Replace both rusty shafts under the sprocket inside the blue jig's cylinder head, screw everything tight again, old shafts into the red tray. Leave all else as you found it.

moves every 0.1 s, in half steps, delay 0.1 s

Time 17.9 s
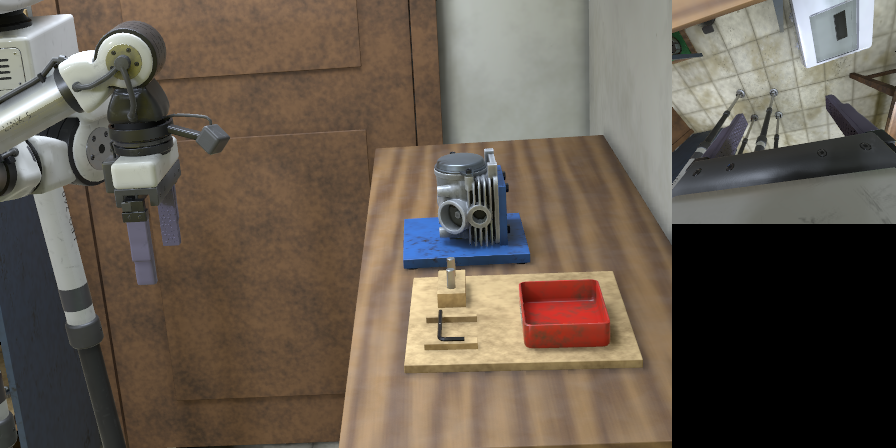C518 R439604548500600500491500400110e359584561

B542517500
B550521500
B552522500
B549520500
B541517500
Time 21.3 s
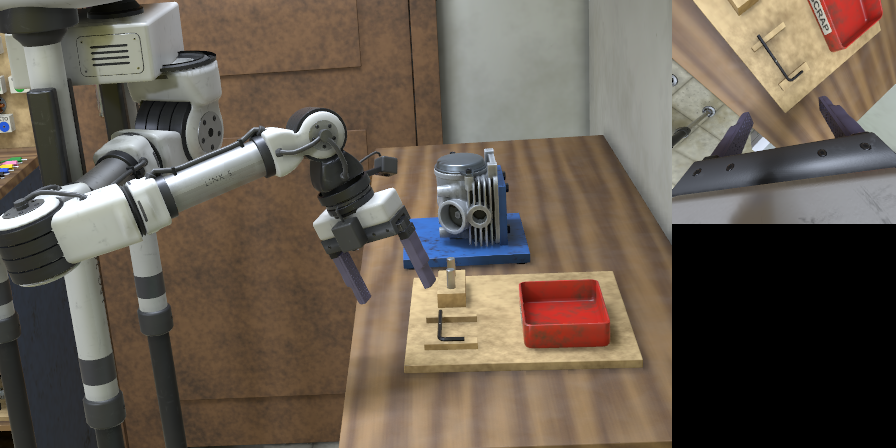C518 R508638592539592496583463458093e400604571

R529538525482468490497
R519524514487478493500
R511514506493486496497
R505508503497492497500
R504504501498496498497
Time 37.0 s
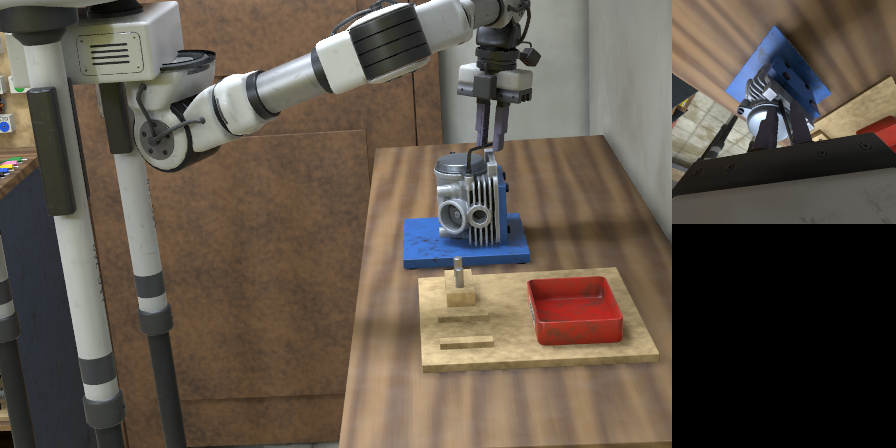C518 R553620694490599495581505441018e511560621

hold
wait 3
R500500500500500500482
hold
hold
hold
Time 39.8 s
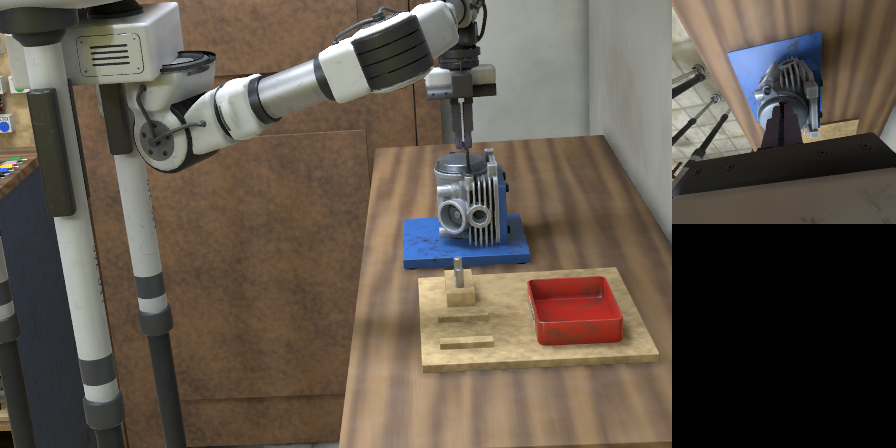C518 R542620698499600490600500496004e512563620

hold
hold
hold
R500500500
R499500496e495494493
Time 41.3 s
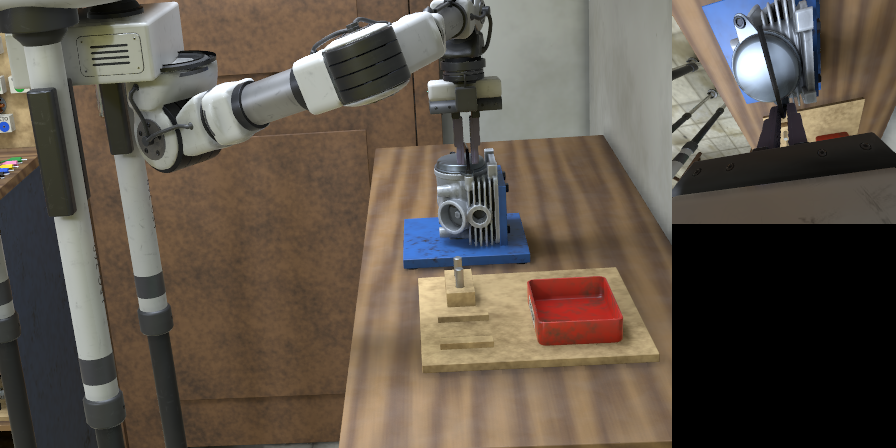C518 R541621679499600490600500495011e503563604

hold
R500500500500500500489
hold
R500500498
R500500498502494500500
R500500498512456503500
R500502498520416504500e491544467
R500502498514398503500
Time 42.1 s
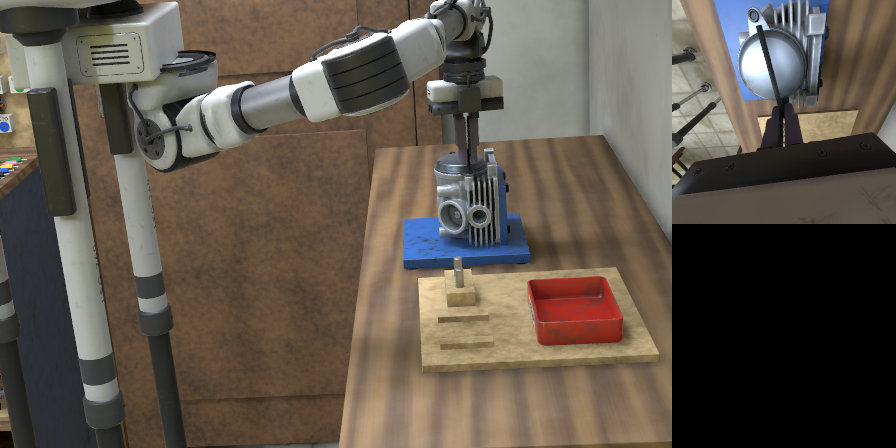C518 R541621678499600498596501527004e502568600

R500502498506394501500e502534490
R502502500500394500500
R502500500500394500500e508524502
R502500500500394498500
R502502498500394498500e504522499
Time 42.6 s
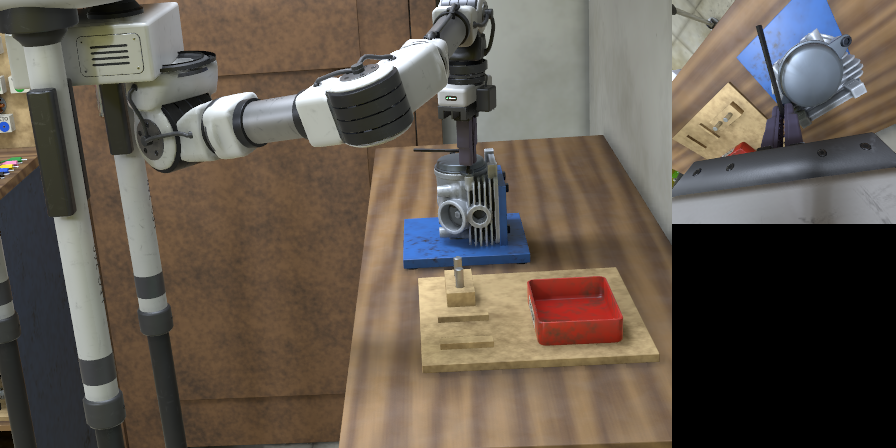C518 R541621678499600500531500595004e503577599

R502502498500394498500e502510500
R502500500500394500500e498490500
R502500500500394500500e498492500
R502500500500402498500
R502500500500438498500
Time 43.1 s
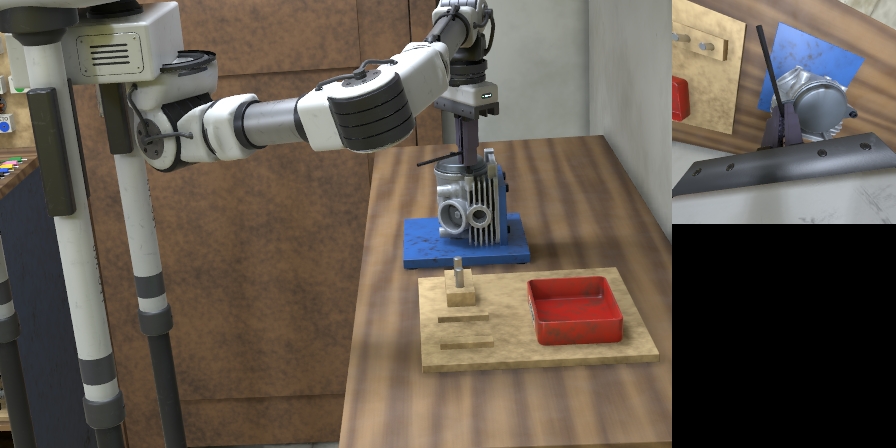C518 R541621678499600500439500579004e503578599

hold
hold
R502502500500500500500
hold
hold
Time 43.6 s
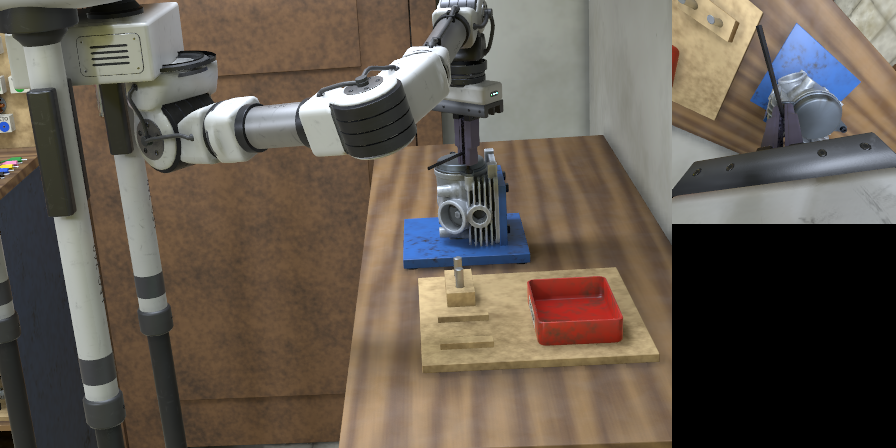C518 R541621678499600500431499572004e504579599

R502494500
R500488500500510498500e496484499
R500490500500550498500e494476499
R498498500500594500500e494472501
R500500502500614500500
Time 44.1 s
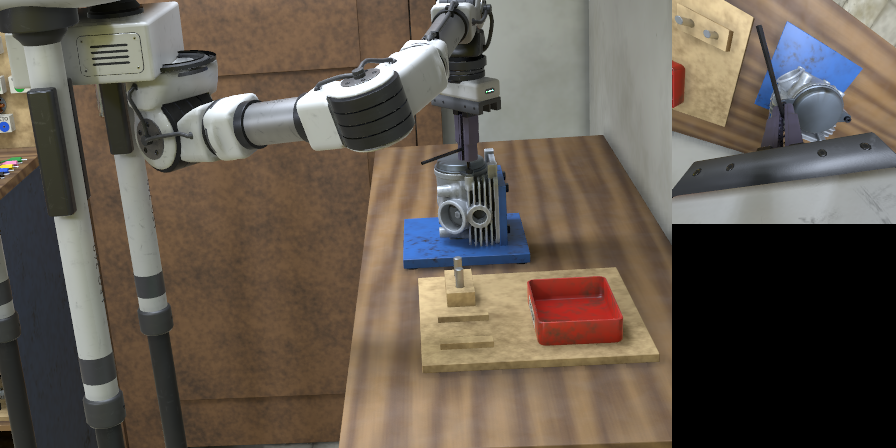C518 R541619678500600500451500587004e503576599

R500500502500616500500e493470503
R500500500500616500500
R500498500500618500500e491466502
R500500502500618500500e491464504
R500500502500618502500e489462504
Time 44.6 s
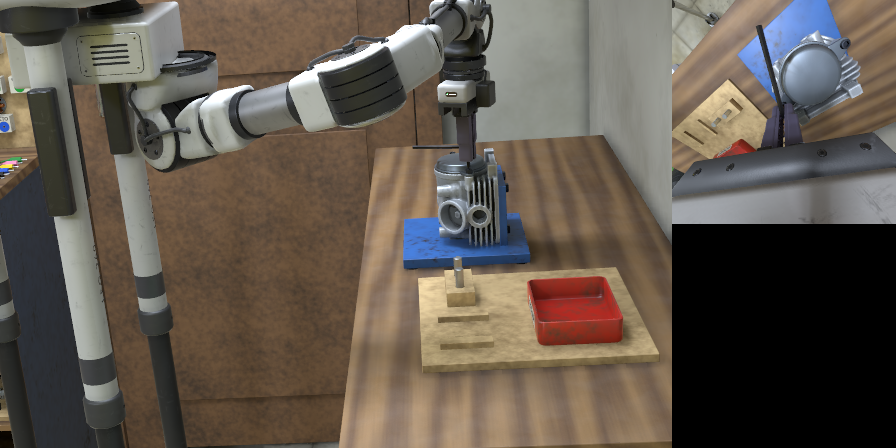C518 R541619678500600500564500577004e500566599

R500500500500618500500
R502500498500618500500e498492502
R500500500500616500500
R500500500500616500500
R500500500500618500500e500500500
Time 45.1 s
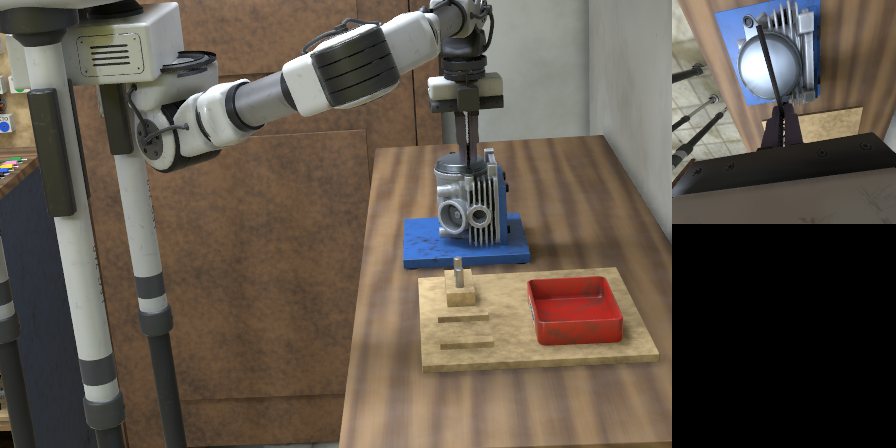C518 R541619678500600500598500478004e499561600

R500500500500618500500
R500500500500618500500e502508498
R500500500500618500500
R500500500500618500500e501506496
R500500498500618500500
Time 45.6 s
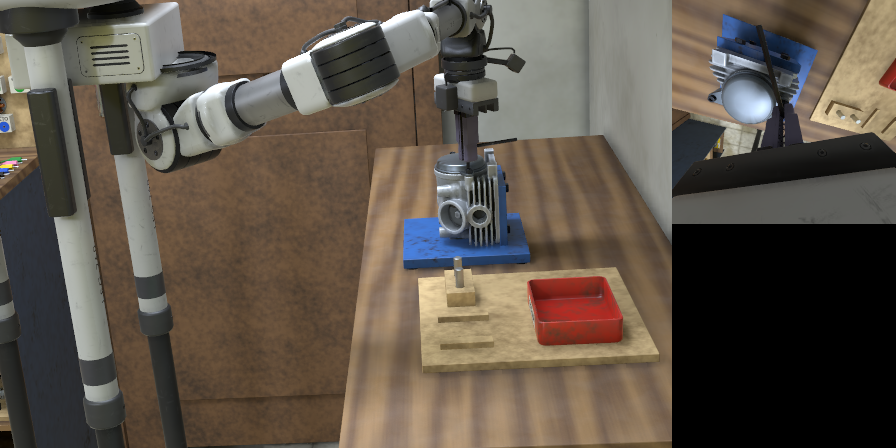C518 R541619678500600500524500403004e499562600

R500500500500618500500e498500498
R500500500500618500500e500506498
R500500500500616500500
R500500500500616500500e500504498
R498498500500618500500
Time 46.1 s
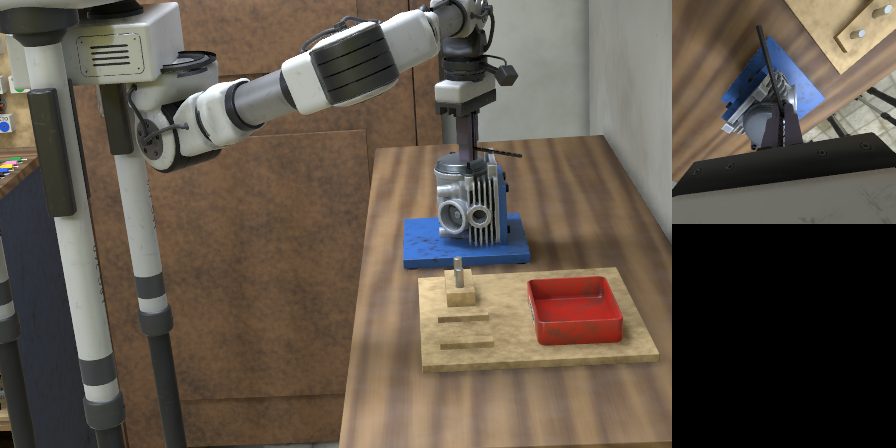C518 R541619678499600500425500434004e499562600

R498500500500610500500
R500502500500568500500
R500504500500524500500
R500508500500504500500
R500510500
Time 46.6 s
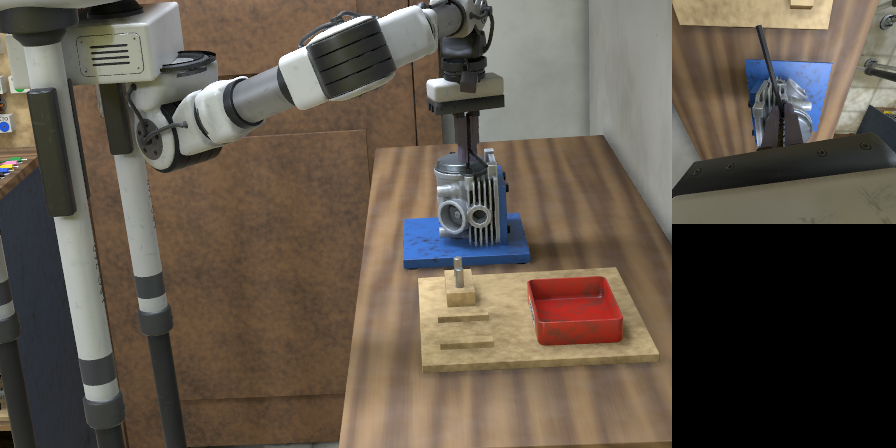C518 R541620678499600500402499481004e498560600

hold
hold
R500504500
R500500500
R500498498
R501498496
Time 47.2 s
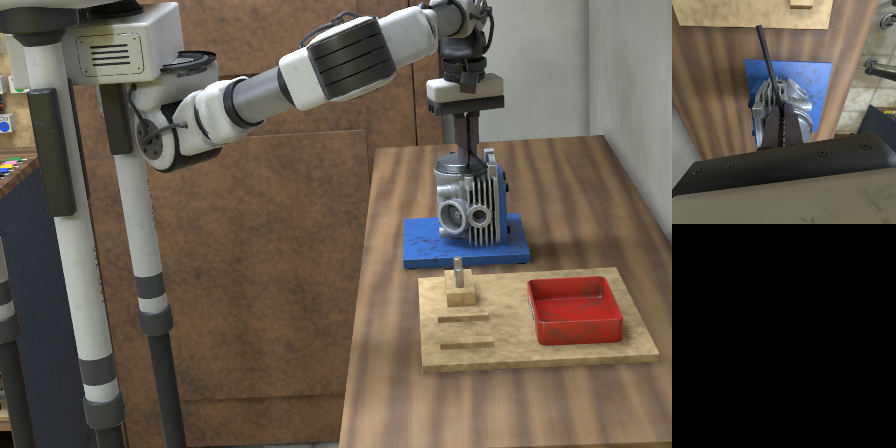C518 R541620678499600500402499481004e498560600

hold
R500502498
R502506500
R500508500
hold
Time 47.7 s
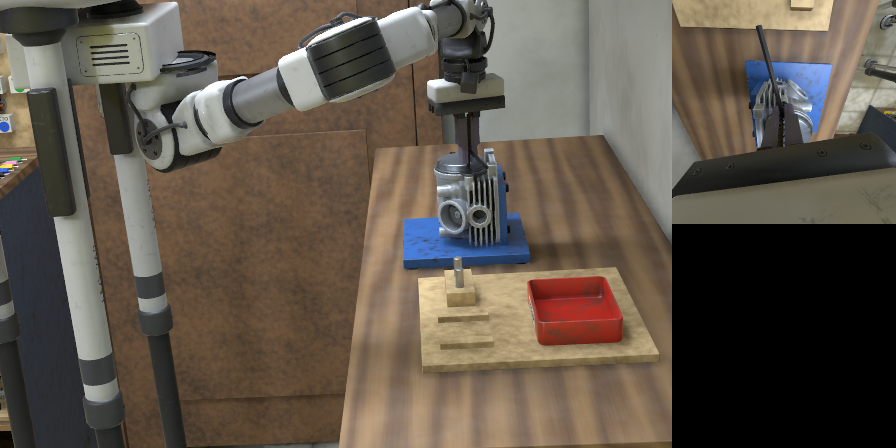C518 R541620678500600500402500481004e498560600

hold
R500504500
R500500500
R500498502
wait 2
R502502500
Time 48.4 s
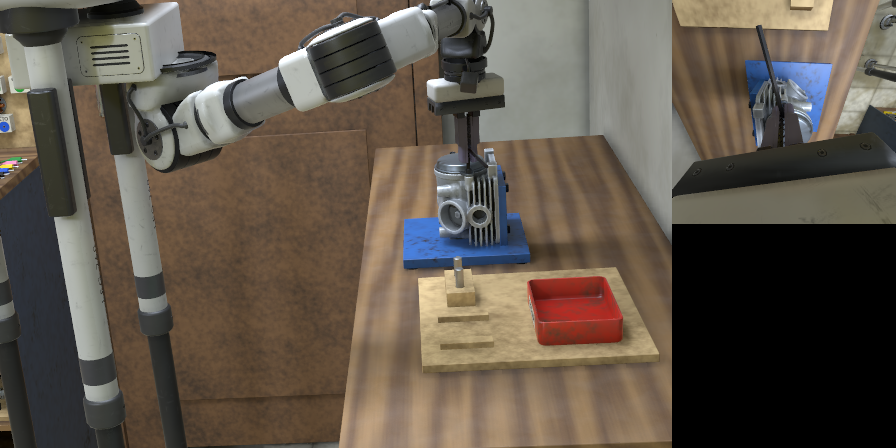C518 R541620678499600500402499481004e498560600

R502506500
R500508500
R500506500
hold
hold
R500502500500452500500e502508498
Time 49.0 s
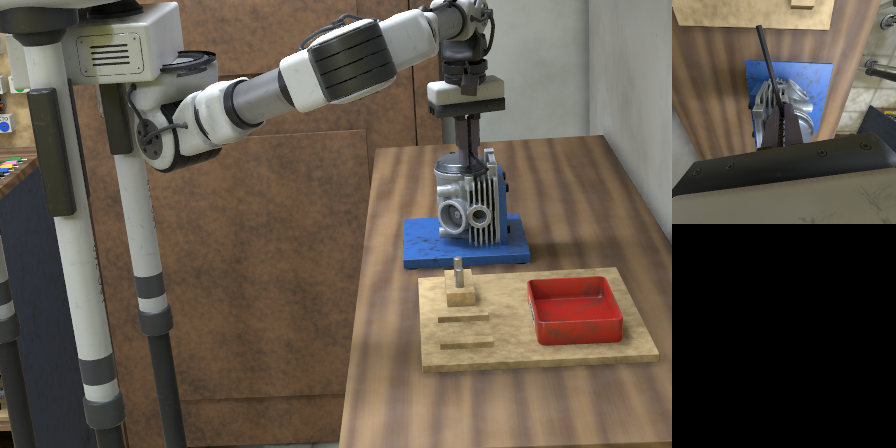C518 R541621678499600500402499481004e498561600

R502502500500404500500
R502500500500386500500e511534496
R502500500500384500500
R502500500500384500500e511532498
R502500500500384500500
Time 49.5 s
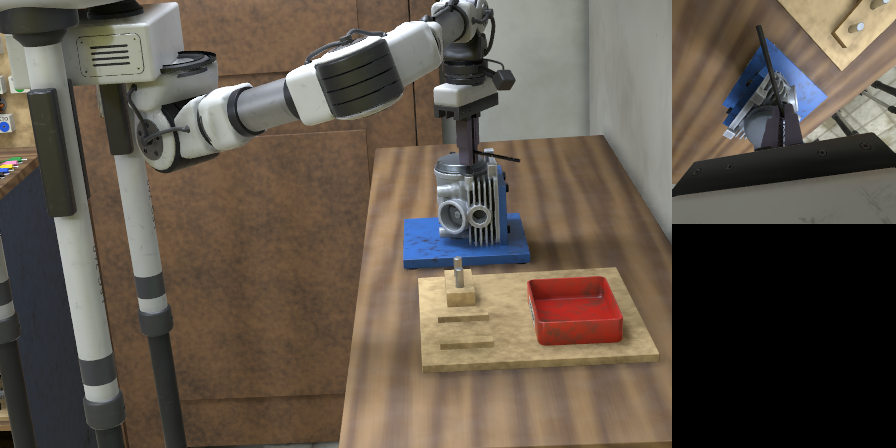C518 R542621678499600500444500417004e500567599

R502500502500384498500e509532498
R502500502502382498500
R502500502500382500500e508526502
R502502500500384500500
R502502500500384500500e506522501
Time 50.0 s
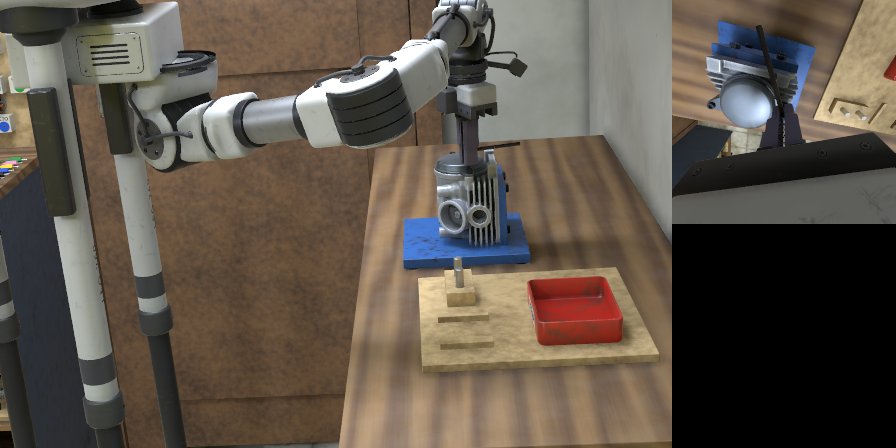C518 R542621678499600500548500412004e503576599

R500500502500384500500e498490500
R500500502500384498500e496486499
R500502500502384498500
R500500500502384500500e500508498
R500500500500384500500e496484499
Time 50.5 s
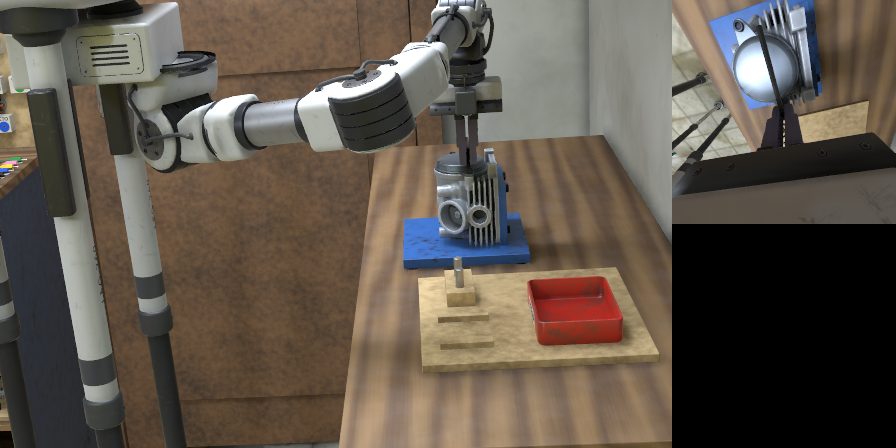C518 R541621679500600501599500512004e503578599

R500500500500384500500e498492500
R500500500500384500500
R500500500500382500500e498498498
R500500500500382498500e495490495
R500500498500384498500e498502498
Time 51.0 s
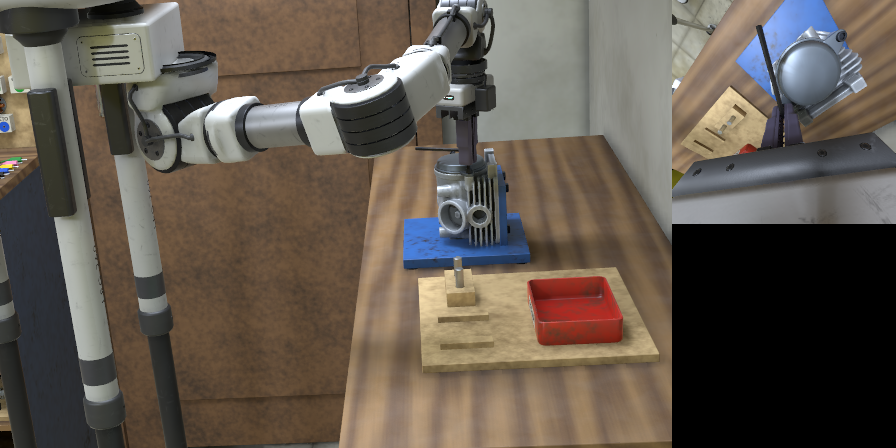C518 R541621678499600500545500589004e503577599

R500500498500384500500e498500498
R500500498500384500500e496488499
R500500498500392500500
R500494498500432500500
R500490500500484500500e500492502
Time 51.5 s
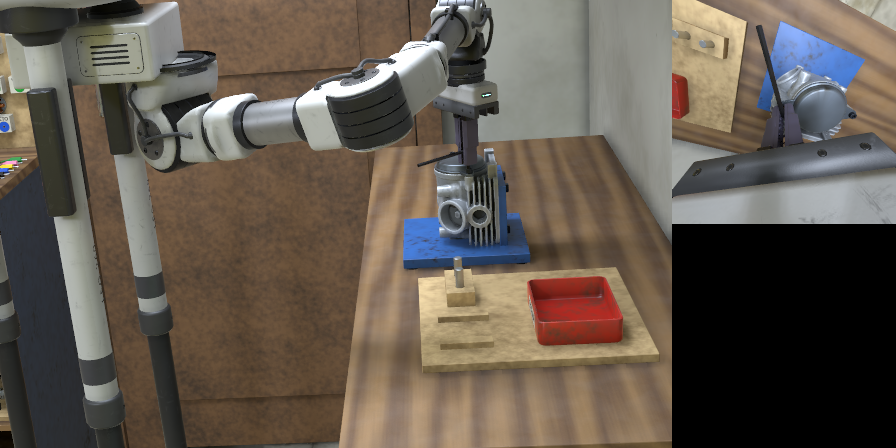C518 R541621678500600500439500579004e503578599

R500490500500544500500e496476501
R500496500500592500500e494472501
R500500502500614500500
R500500502500618500500e493470503
R500500502500618500500
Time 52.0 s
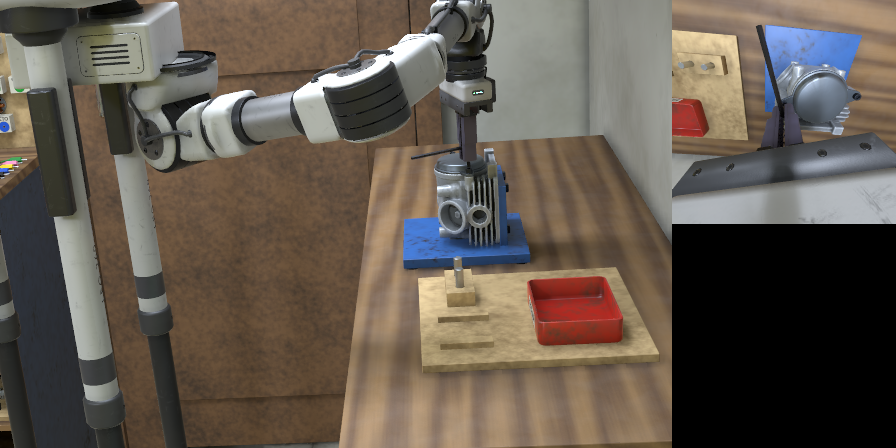C518 R541619678500600500498500600004e502571599

R500500502500616500500e491468502
R500500502500616500500
R502500500500618500500
R502500500500618500500
R500500502502618500500
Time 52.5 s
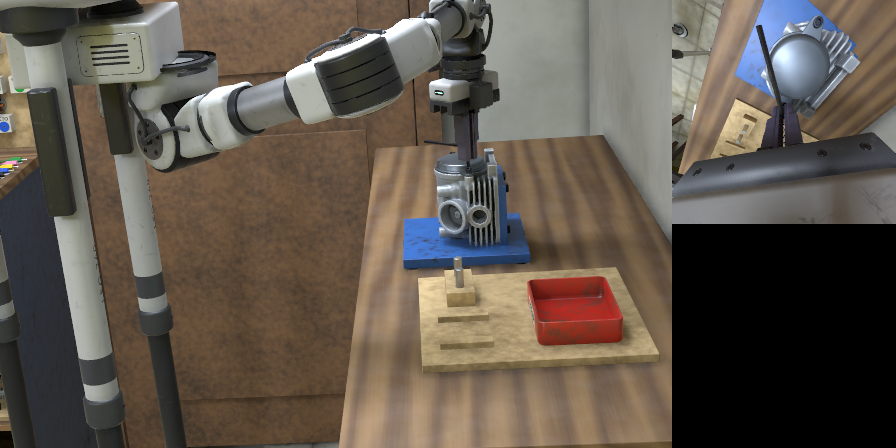C518 R541619679500600500582500557004e500565600

R500498500500618500500e498492502
R502500500500618500500
R502500500500616500500e502504500
R500500500500616500500
R500500498500618500500
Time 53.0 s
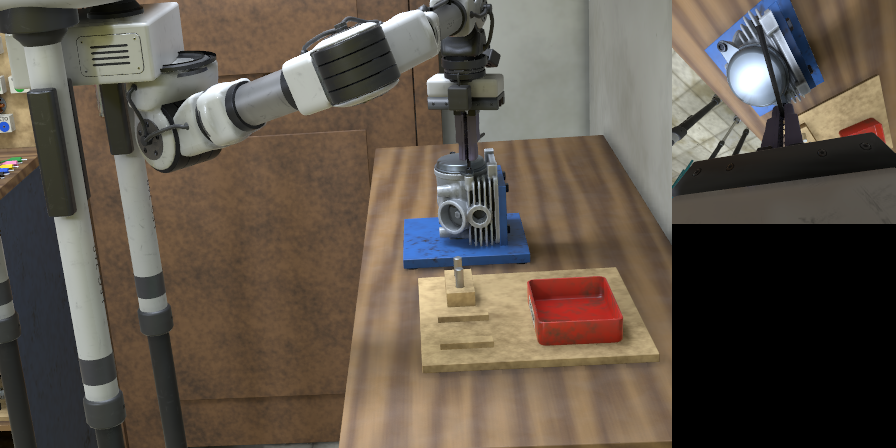C518 R542619679500600500588500452004e499563600

R500500498500618500500e500502498
R500500498502618500500
R500500498502618500500e498498500
R500500498500618500500e502506500
R500500500500618500500
